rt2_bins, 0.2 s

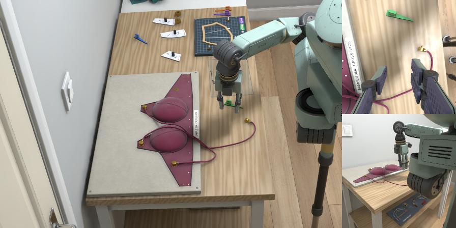R 453 -199 110, -5 -17 -98, -94 35 -1, 40. Base. Camera 798 1261 1366, -7 -76 -65, -98 16 -8

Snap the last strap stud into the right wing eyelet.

0 97 126 110 125 130 94 169 128 128 128
